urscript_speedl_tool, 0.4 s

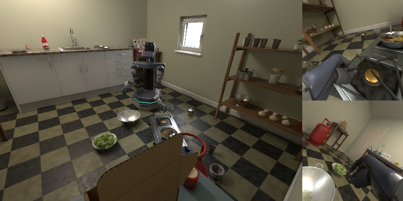R -364 845 1941, -6 77 -64, -8 -64 -76, 2, tips 16 33 125, 21 59 125, 5 41 129, -13 60 122, -28 62 109. L 206 1042 1758, 1 90 -44, -91 19 36, 0, tips 15 -54 119, 22 -55 125, 4 -45 123, -12 -47 122, -27 -51 109. Base. Camera 1241, 1 44 90, 100 -3 0

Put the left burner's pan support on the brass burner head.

speedl(in_tool([0.000, 0.000, 0.000, 0.00, 0.00, 0.00]), a=5) # right
rq_move(253) # right
set_thumb([0.000, 0.000, 0.000]) # right
set_index([0.000, 0.000, 0.000]) # right
set_middle([0.000, 0.000, 0.000]) # right
set_ring([0.000, 0.000, 0.000]) # right
set_little([0.000, 0.000, 0.000]) # right
speedl(in_tool([0.000, 0.000, 0.000, 0.00, 0.00, 0.00]), a=5) # left
rq_move(255) # left
set_thumb([0.000, 0.000, 0.000]) # left
set_index([0.000, 0.000, 0.000]) # left
set_middle([0.000, 0.000, 0.000]) # left
set_ring([0.000, 0.000, 0.000]) # left
set_little([0.000, 0.000, 0.000]) # left
set_base([0.133, -0.078, 0.087])
